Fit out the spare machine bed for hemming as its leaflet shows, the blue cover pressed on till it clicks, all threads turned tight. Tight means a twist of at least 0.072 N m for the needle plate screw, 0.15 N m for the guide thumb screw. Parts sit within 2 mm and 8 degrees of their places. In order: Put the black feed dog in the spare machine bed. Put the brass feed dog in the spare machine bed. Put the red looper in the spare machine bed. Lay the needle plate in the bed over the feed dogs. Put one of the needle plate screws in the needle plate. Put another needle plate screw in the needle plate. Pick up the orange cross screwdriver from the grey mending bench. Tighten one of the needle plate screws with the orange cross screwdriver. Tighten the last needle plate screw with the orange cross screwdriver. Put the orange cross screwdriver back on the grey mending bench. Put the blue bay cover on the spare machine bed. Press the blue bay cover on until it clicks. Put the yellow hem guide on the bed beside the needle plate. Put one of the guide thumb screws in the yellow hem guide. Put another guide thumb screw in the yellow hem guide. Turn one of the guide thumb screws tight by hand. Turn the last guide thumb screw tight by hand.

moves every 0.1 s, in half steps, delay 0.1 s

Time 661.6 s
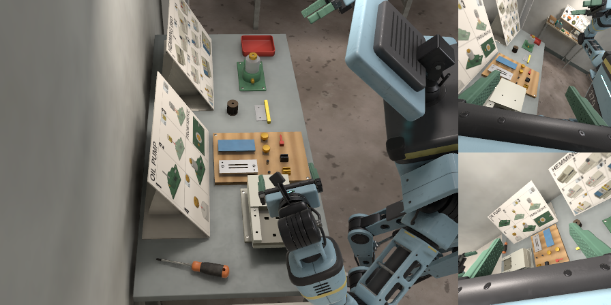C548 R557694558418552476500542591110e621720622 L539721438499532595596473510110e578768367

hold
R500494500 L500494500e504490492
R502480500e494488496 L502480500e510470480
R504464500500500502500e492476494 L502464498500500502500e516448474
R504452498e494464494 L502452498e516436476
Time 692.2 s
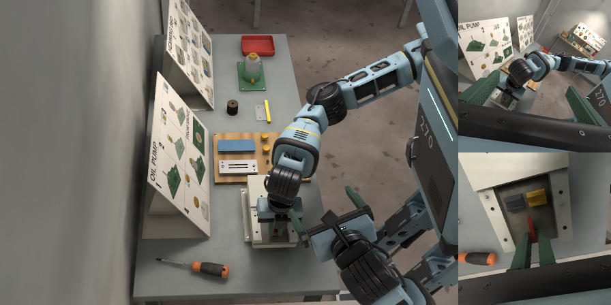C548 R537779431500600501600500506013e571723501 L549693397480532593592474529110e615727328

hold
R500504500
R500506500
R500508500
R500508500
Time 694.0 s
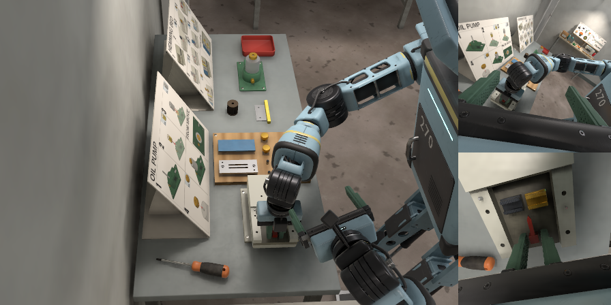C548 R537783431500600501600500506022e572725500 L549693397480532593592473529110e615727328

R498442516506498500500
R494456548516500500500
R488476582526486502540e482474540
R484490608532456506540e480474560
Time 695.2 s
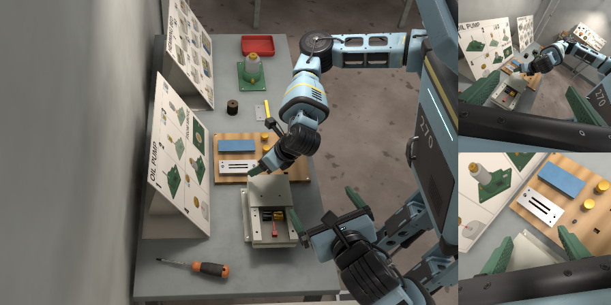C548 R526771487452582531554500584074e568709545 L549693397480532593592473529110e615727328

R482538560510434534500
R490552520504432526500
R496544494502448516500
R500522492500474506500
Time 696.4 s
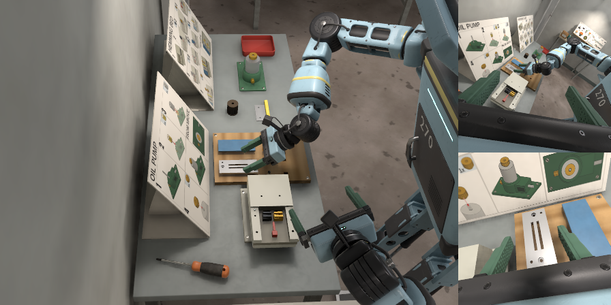C548 R516785499422562495494499600074e579711566 L549693397480532593592473529110e615727328

R490524500500500502500
R498516502
hold
hold
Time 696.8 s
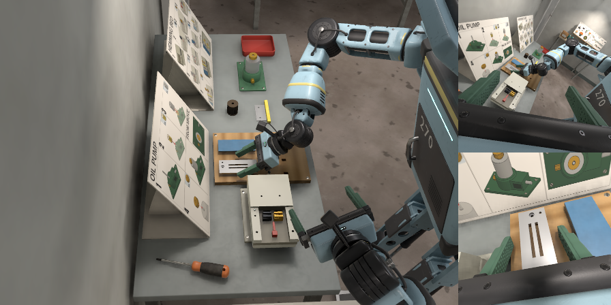C548 R513790500421561495494499600074e578714564 L549693397480532593592473529110e615727328

R502500498500500500460
R502500498500500500460
R500500500500500500460
R500500500500500500460
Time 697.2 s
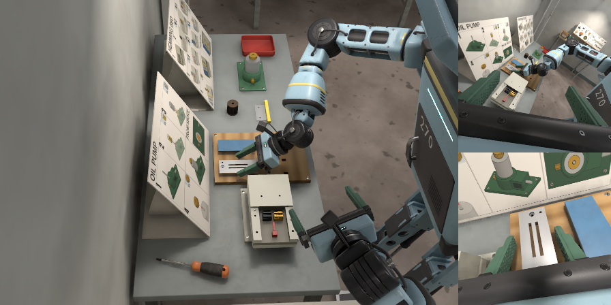C548 R513790499421561495494499600057e577714564 L549693397480532593592474529110e615727328

R500500500500500500490
R500500500500500500490
R500500500500500500490
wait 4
R500476500
R500454500
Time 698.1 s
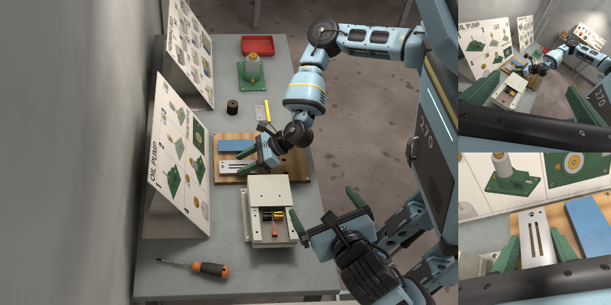C548 R513790500421561495494499600051e578714564 L549693397480532593592473529110e615727328

R498440500
R502444496
R510444476
R520448454
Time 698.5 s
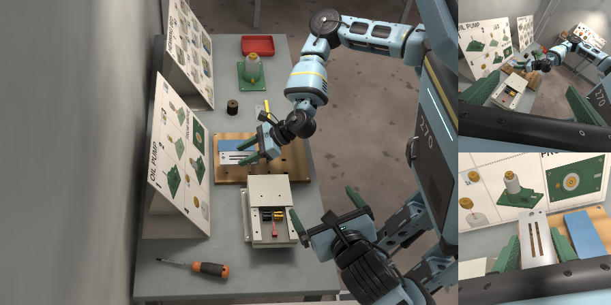C548 R514778499421561495494499600051e578708566 L549693397480532593592474529110e615727328

R532452426e470482454
R538458408
R544474398
R546490396
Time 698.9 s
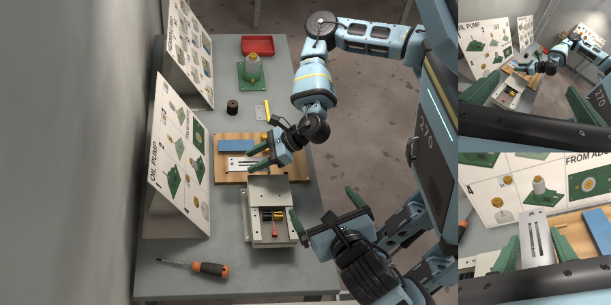C548 R521768482421561496494499600051e572704558 L549693397480532593592473529110e615727328

R546498394
R546502394
R544508396
R542518402e494524398
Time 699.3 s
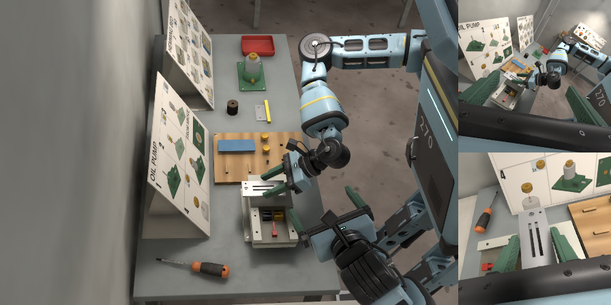C548 R531768458421561496494500600051e566709537 L549693397480532593592474529110e615727328

R530524434e500520428
R518528464e506522460
R506518488
R502506498500498500500
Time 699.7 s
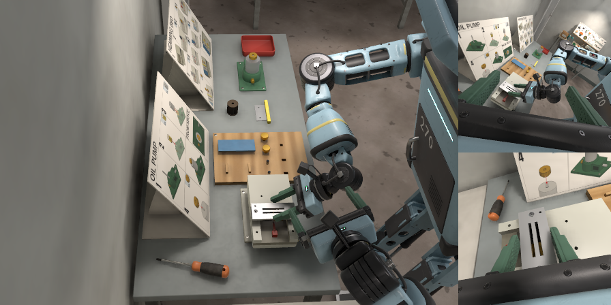C548 R536773445421561496494500600051e566714521 L549693397480532593592474529110e615727328

R500500500
hold
hold
hold
R498502502500502502500
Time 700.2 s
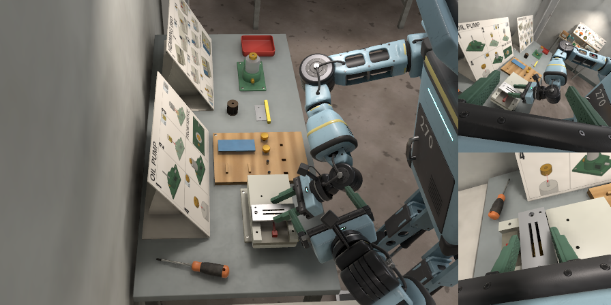C548 R536773445421561495493499600051e566715520 L549693397480532593592473529110e615727328

R498506502
R500508500500500502500
R500508500500500502511
hold
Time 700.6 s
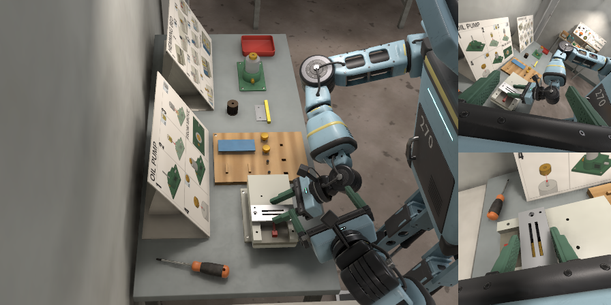C548 R536775446420560496494499600051e566715520 L549693397480532593592473529110e615727328

hold
hold
hold
hold
R500488500
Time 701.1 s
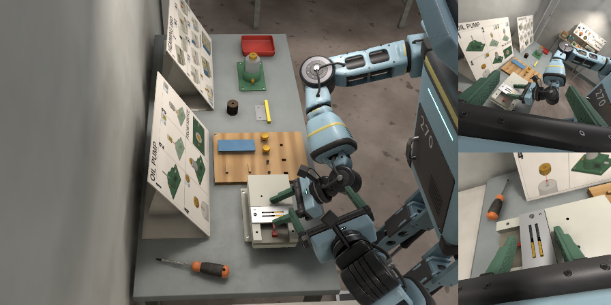C548 R536775446420560496494499600062e566716520 L549693397480532593592473529110e615727328

R500476504
R500472524
R500476548502500498463
R500486576
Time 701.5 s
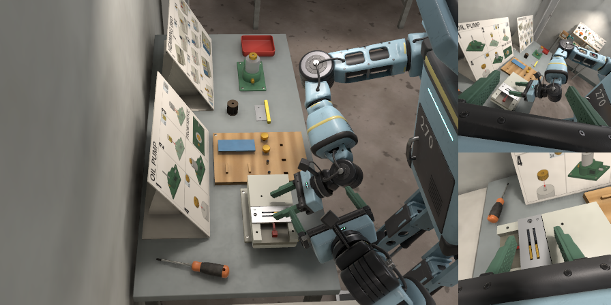C548 R536770449420560496494499600062e565714522 L549693397480532593592473529110e615727328

R498494596500500498500
R498500604500500496500
R500500604
R500500604500500498500e528474600
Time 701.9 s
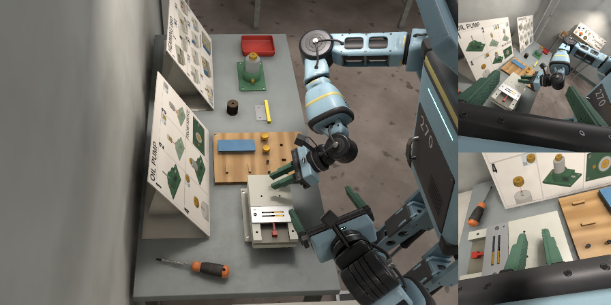C548 R536769470422562496494499600025e567709542 L549693397480532593592473529110e615727328

R500504602500500498500
R498518592500500498500
R498534576500500496500
R500546544
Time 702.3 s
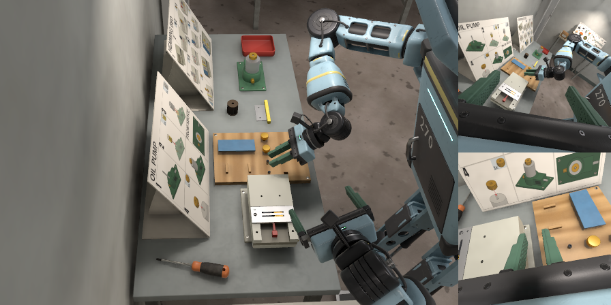C548 R536772491423563496494499600025e575705563 L549693397480532593592474529110e615727328

R500548514
R500530500
R500510500
hold
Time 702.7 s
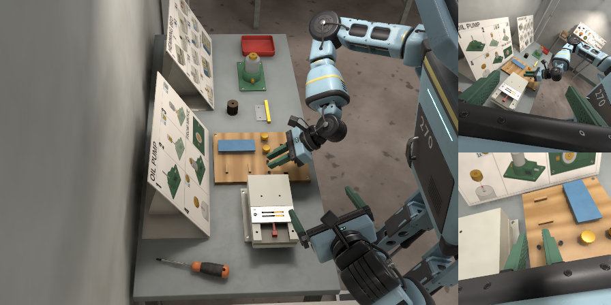C548 R536780495423564496494499600025e578709567 L549693397480532593592473529110e615727328

hold
R500524500
R498548500502500500500
R498548500
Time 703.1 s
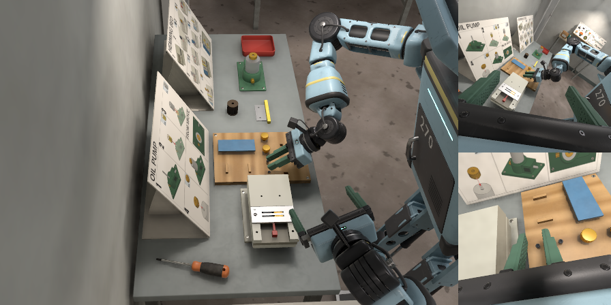C548 R536784495423564496494499600025e578711566 L549693397480532593592474529110e615727328

R500534498e498516488
R500518500e498506492
R500506500e498502496
hold
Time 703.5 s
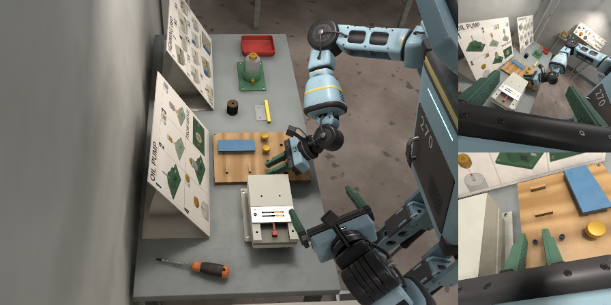C548 R536790495423564496494498600025e578715564 L549693397480532593592474529110e615727328

hold
hold
R500500500500500500475
hold
hold
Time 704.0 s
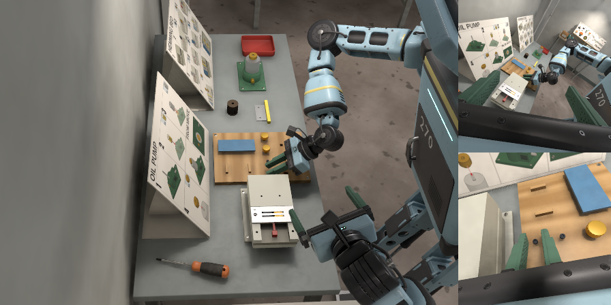C548 R536790495423564496494498600015e578715564 L549693397480532593592474529110e615727328

hold
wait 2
R500492500
R500486500
R500482500
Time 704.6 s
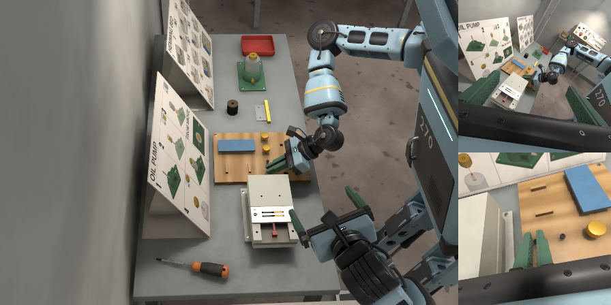C548 R536789495423564496494498600007e578714564 L549693397480532593592473529110e615727328

R500482502
R500480502
R500482500
R500482500
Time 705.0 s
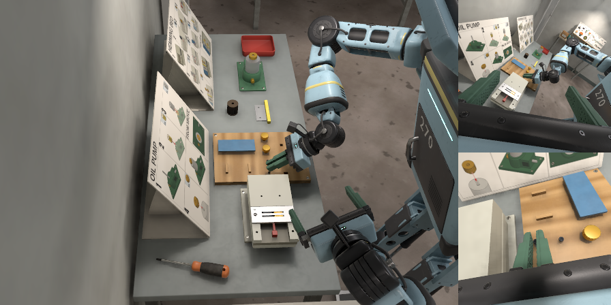C548 R536785495423564496494498600007e578712565 L549693397480532593592474529110e615727328

R500482500
R500482498
R500482498
R500482500
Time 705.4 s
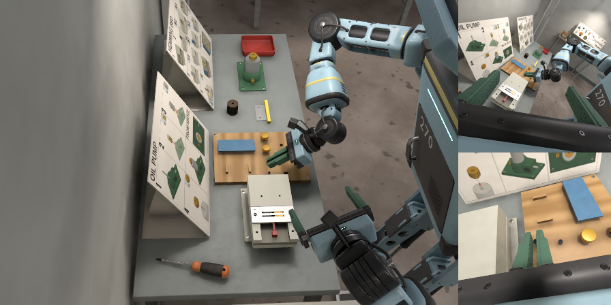C548 R536781495423564496494498600007e578710566 L549693397480532593592474529110e615727328

R500482500
R500482500
R498480496
R492474476
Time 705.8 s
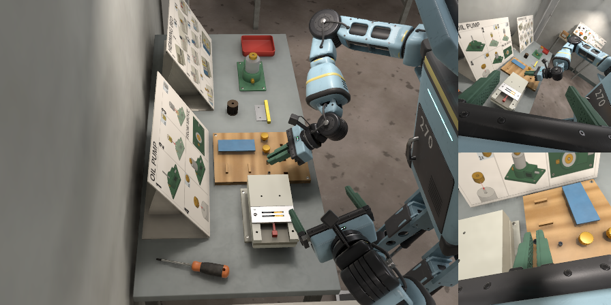C548 R536777495423564496494498600007e578708567 L549693397480532593592473529110e615727328

R488468452
R480462426e462482434
R476462410
R474472400
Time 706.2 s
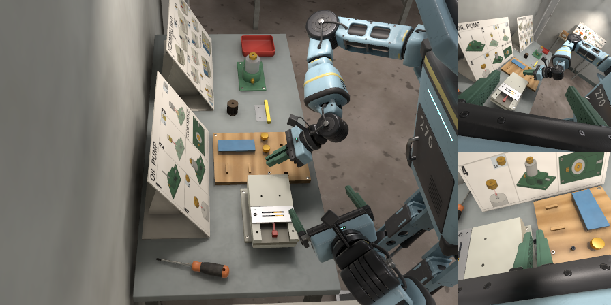C548 R533770485423564496494498600007e573705559 L549693397480532593592474529110e615727328

R474484396
R472492394
R474498396
R476504402
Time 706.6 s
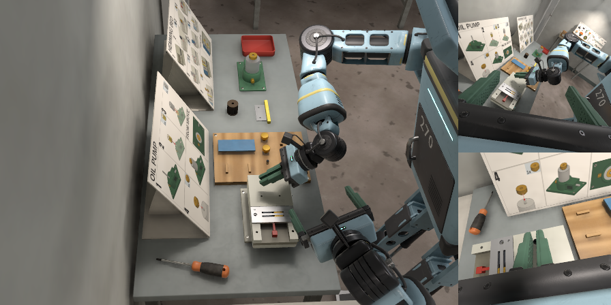C548 R527766462423564497494498600007e565705538 L549693397480532593592473529110e615727328

R478510414500498500500
R486524446
R496536484
R500528502
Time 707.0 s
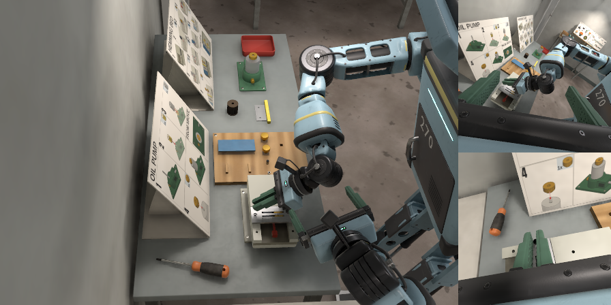C548 R522769445423564497494498600007e564709520 L549693397480532593592473529110e615727328

R500508502
hold
hold
R500502500
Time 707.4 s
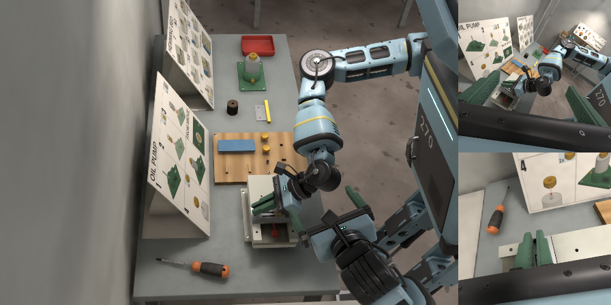C548 R522772445423564496493498600007e565711520 L549693397480532593592474529110e615727328

R498506502
R498508502502500500500
R500510500e500498494
R500512500
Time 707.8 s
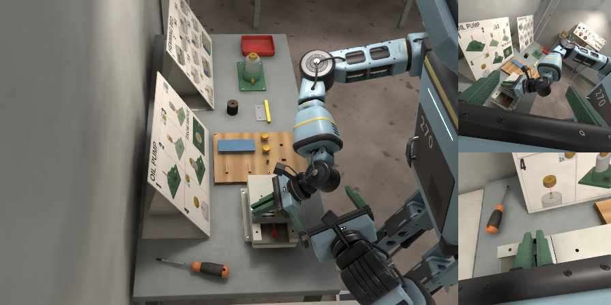C548 R522773445423564497493497600007e565711520 L549693397480532593592474529110e615727328

R500510500
R500510500
R500506500
hold
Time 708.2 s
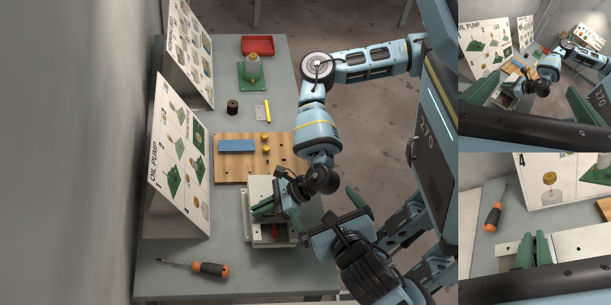C548 R522775445423564497493497600007e565712519 L549693397480532593592473529110e615727328

hold
R500500500500502500510
hold
hold
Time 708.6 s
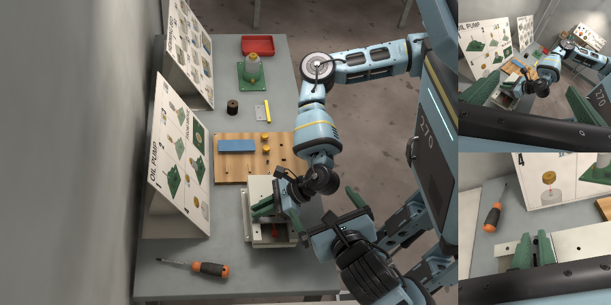C548 R522775445423564497494497600017e565712519 L549693397480532593592474529110e615727328

hold
R500496500
R500486500
R502476516
R508474548
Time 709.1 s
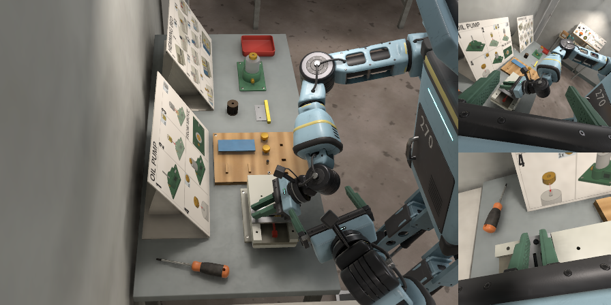C548 R522774445423564497494497600017e565711519 L549693397480532593592473529110e615727328

R516480578500500500508
R520490602
R522498612498500500500
R524500614e524482610
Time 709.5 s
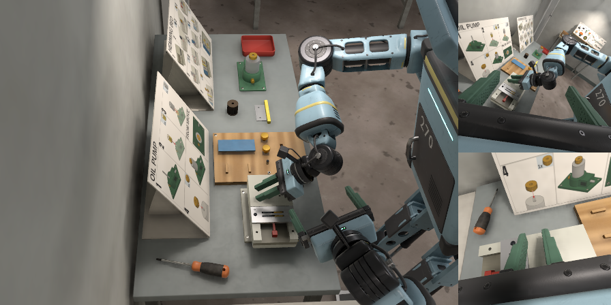C548 R525770460423564497494497600025e565708535 L549693397480532593592474529110e615727328

R524500614e532480606
R522500614e542482608
R522508612e552488604
R522522608e560496596
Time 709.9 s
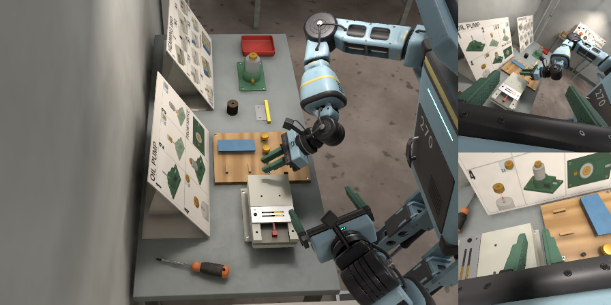C548 R531770486423564497494498600025e573704559 L549693397480532593592473529110e615727328

R518536588e552506572
R512548558498500500500e536518542
R506542530
hold
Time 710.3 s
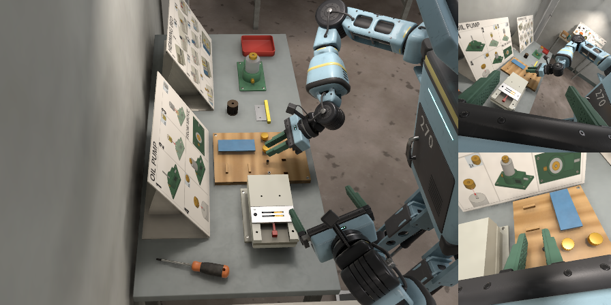C548 R535777505423564496494499600025e584705575 L549693397480532593592473529110e615727328

hold
R500500500
hold
R500514500
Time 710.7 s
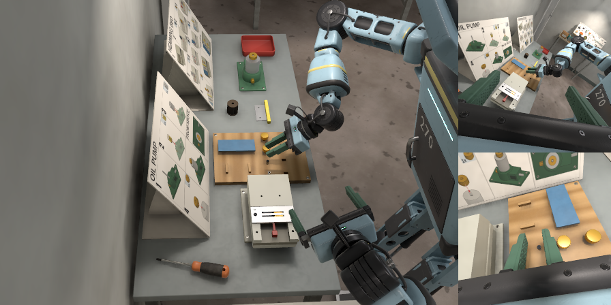C548 R535779506423564496494499600025e585706576 L549693397480532593592474529110e615727328

R500538498
R500550498
R498542500502500500500
R500528500
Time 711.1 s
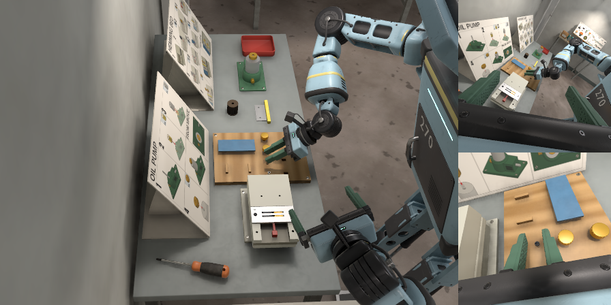C548 R535787506423564496494499600025e584710574 L549693397480532593592473529110e615727328

hold
hold
hold
R500500500500500500474
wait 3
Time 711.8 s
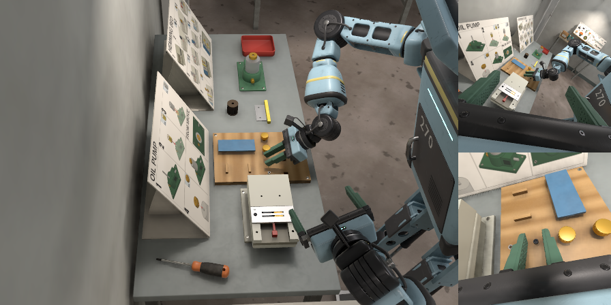C548 R535790506423564496494498600025e584712573 L549693397480532593592474529110e615727328

hold
hold
hold
hold
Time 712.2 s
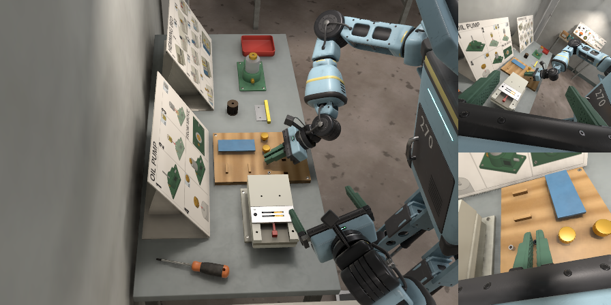C548 R535790506423564497494498600007e584712573 L549693397480532593592473529110e615727328

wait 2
R500494500
R500488500
R500482500
R500478498
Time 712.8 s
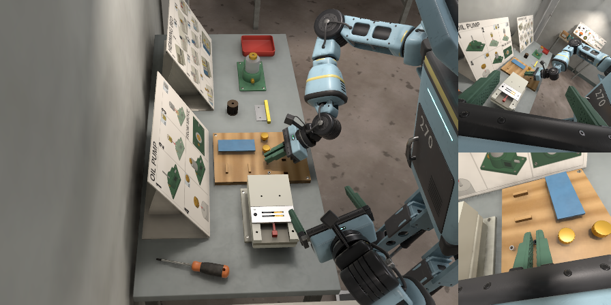C548 R535788506423564497494498600007e584712573 L549693397480532593592473529110e615727328

R504466480
R508452458e476480476
R512440438
R514434424
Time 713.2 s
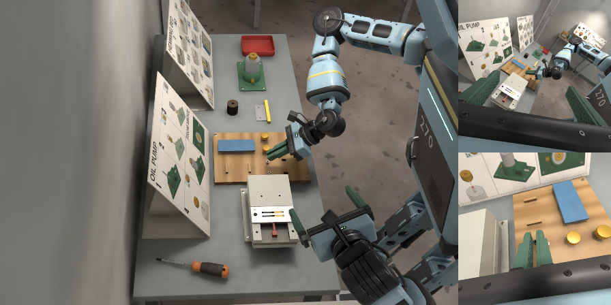C548 R536779500423564496494498600007e582709572 L549693397480532593592474529110e615727328

R518440412
R520454404
R520470396
R520484392502500500500e460510388
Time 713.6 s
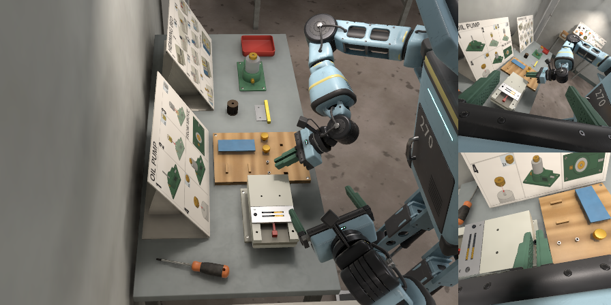C548 R540768483423564497494498600007e572706557 L549693397480532593592474529110e615727328

R520494390e468514384
R520498392e480520388
R520504398e492522394
R518508410
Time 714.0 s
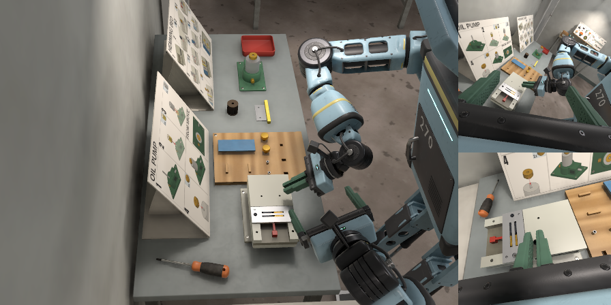C548 R545766456423564497494497600007e565710532 L549693397480532593592473529110e615727328

R512524444
R504538480
R498528500
hold
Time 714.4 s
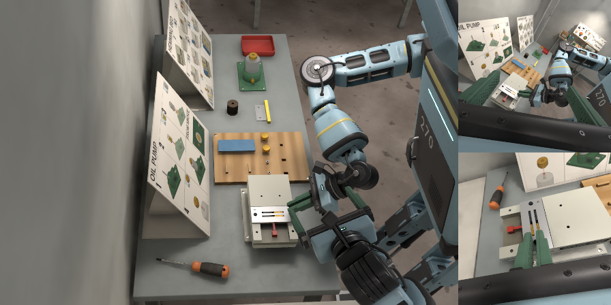C548 R547772446423564497494497600007e566715519 L549693397480532593592473529110e615727328

R500500502
hold
hold
R500504500
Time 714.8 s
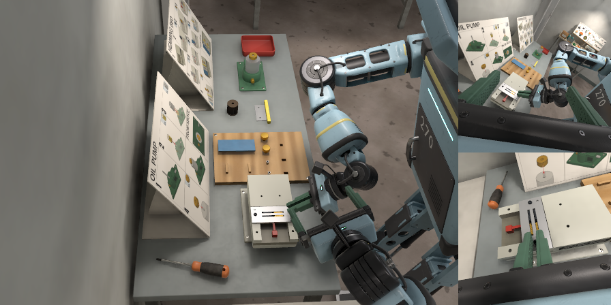C548 R546772446423564497494498600007e566715519 L549693397480532593592474529110e615727328

R502508500
R502510498
R500510498
R500510500
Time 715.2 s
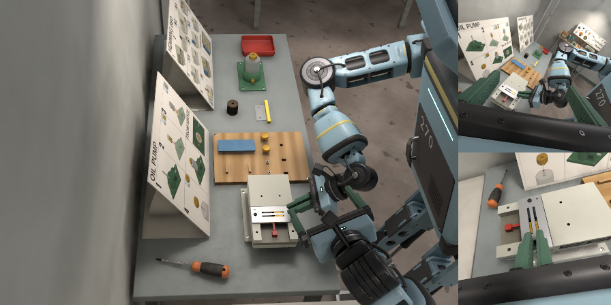C548 R547774446423564497494498600007e566716519 L549693397480532593592473529110e615727328

R500510500
hold
hold
hold
